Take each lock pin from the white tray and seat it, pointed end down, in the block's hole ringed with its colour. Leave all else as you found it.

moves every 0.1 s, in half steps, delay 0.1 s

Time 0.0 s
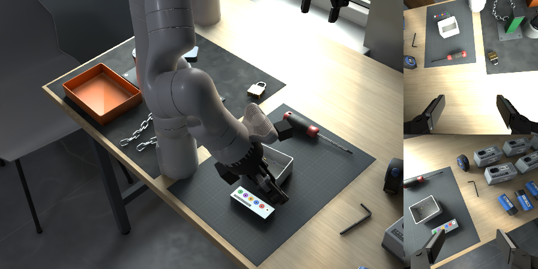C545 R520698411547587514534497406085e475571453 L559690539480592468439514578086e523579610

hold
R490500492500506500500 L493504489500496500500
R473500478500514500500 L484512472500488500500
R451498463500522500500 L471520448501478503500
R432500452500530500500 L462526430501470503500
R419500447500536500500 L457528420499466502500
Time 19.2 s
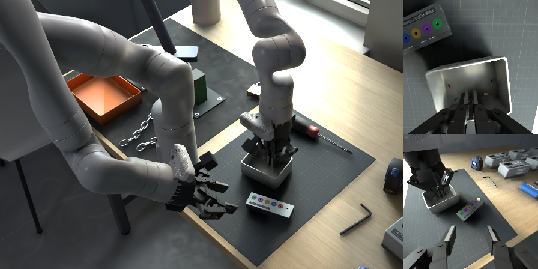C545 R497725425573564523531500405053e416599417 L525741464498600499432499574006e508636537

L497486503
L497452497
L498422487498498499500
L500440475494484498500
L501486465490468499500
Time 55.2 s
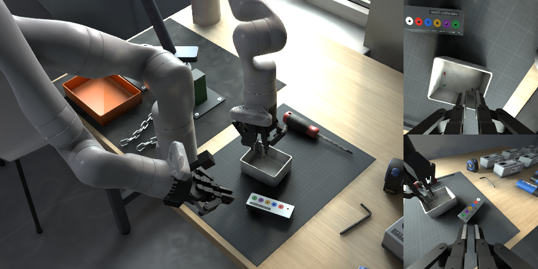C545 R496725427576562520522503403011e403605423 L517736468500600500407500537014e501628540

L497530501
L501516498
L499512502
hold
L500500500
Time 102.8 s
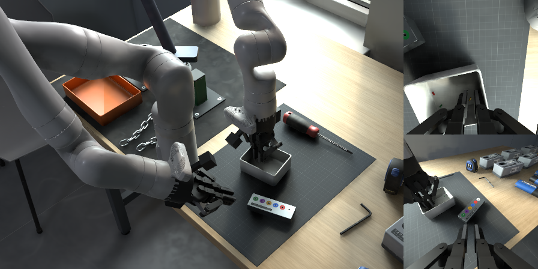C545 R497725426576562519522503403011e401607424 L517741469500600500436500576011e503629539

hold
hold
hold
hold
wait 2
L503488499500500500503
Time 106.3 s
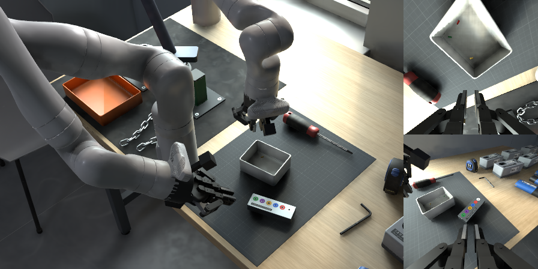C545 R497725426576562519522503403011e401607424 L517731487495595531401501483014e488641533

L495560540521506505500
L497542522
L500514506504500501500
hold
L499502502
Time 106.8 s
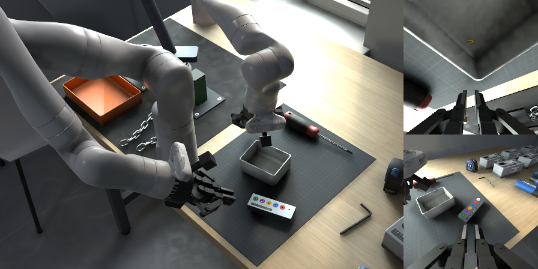C545 R497725426576562519522503403011e401607424 L516739492494591540401500486014e490648531

hold
hold
hold
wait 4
L500482500500500500497e494496500
L501464496498498499500
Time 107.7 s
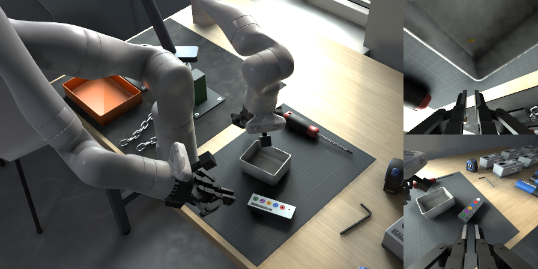C545 R497725426576562519522503403011e401607424 L516739493494591540401500486014e490648531

L500456475487492496500
L503462453476484490500
L505468423463472485500e457452515
L506476407453464484500e436460514
L506490420458470488500
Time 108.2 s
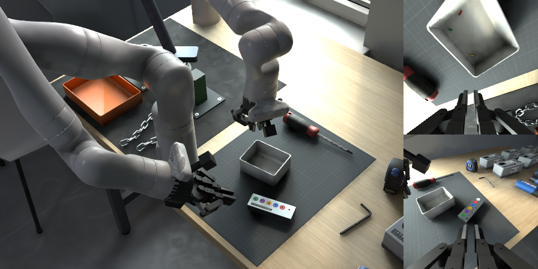C545 R497725426576562519522503403011e401607424 L517729480497598519405503469011e481637534

L505504447470480494500
L504510474484490497500
hold
hold
hold
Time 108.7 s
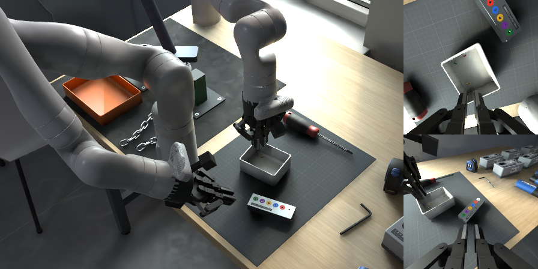C545 R497725426576562519522503403011e401607424 L517729470500600500410500457011e477634536

hold
hold
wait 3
L500504500500498500489
L502512501500496500500
L503532503500496500500
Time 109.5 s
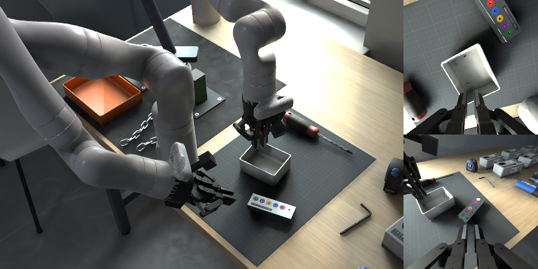C545 R497725426576562519522503403011e401607424 L517730470500600500410500456000e477635536

L504548506
L503546505
L501532503
L500516500
L500510500
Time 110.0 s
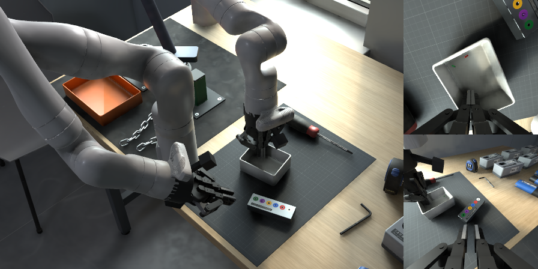C545 R497725426576562519522503403011e401607424 L518740471500600500411500455000e477638534

L499502496
L503502492
L504502489
L508502484
L507502479
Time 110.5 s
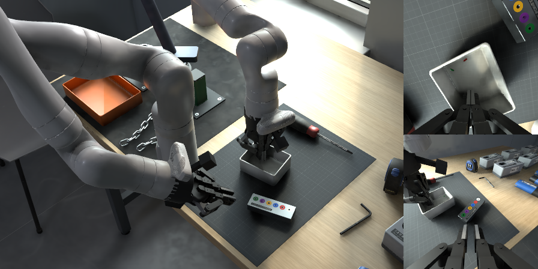C545 R497725426576562519522503403011e401607424 L519740468500600500411500455000e479641533

L509500480
L506494489
L501490498
L494492511
L490498524
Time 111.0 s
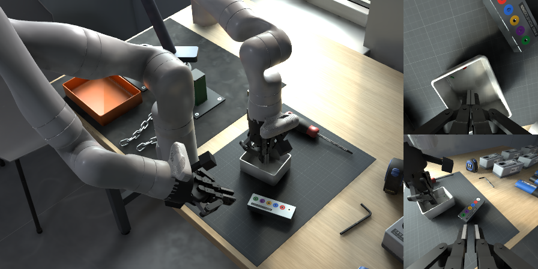C545 R497725426576562519522503403011e401607424 L520739467500600500411500455000e481641533

L494506519
L498508506
L501504498
L502504494
L504502487
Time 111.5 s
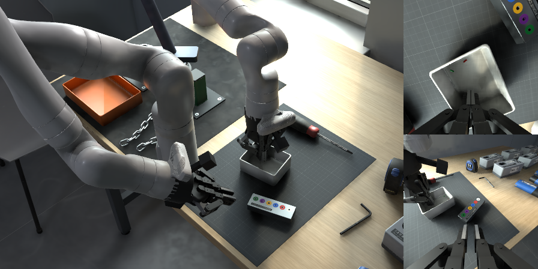C545 R497725426576562519522503403011e401607424 L519740468500600500411500455000e479640533

L508502484
L509502480
L507500479
L504494487
L501484498500502500500e500498500
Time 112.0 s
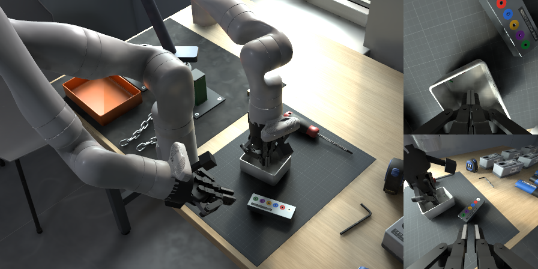C545 R497725426576562519522503403011e401607424 L521740464500600500411500455000e484645532

L498452512500516500500e488468511
L496428520500528500500e483446520
L499444515498520499500
hold
hold
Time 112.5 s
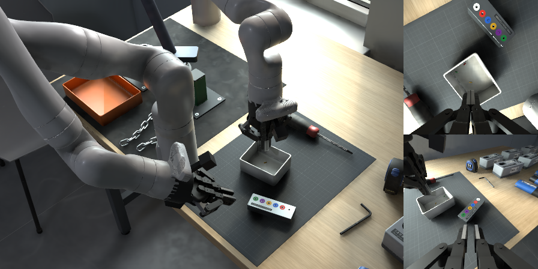C545 R497725426576562519522503403011e401607424 L520729467500600500405500468000e481636535

hold
hold
hold
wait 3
L500506500503502499514
L497514501
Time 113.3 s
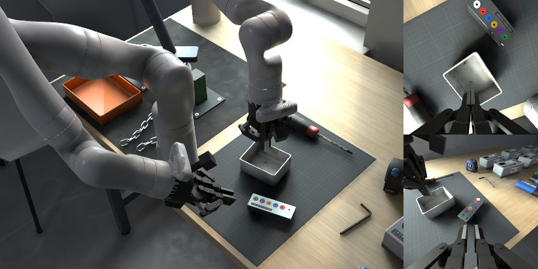C545 R497725426576562519522503403011e401607424 L520729467500600500405500468000e482637534

L499536502503502499500
L503550503
L501550504
L502530501
L498516499
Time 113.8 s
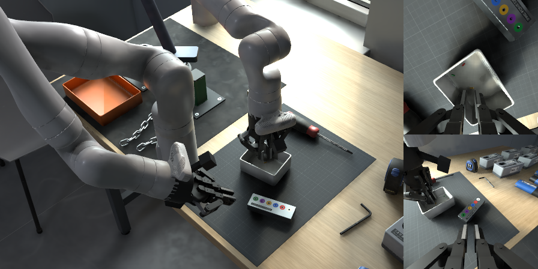C545 R497725426576562519522503403011e401607424 L520739467501600502405502469014e481642533

L499516502
hold
hold
hold
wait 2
L499512502502500501500
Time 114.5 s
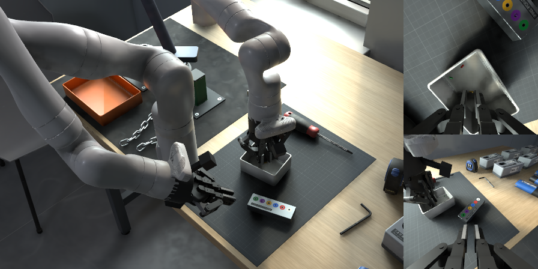C545 R497725426576562519522503403011e401607424 L520741467501600501405502469014e481642533

L499516504
L498518506
hold
hold
L498518506504500499494
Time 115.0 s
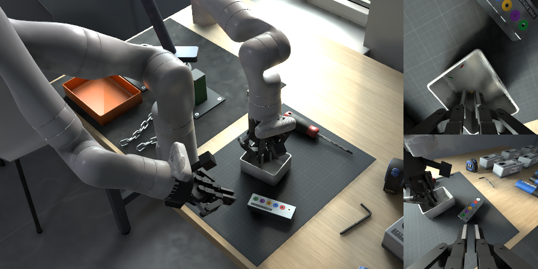C545 R497725426576562519522503403011e401607424 L520741467501600501405501469014e481642533

hold
hold
hold
hold
hold
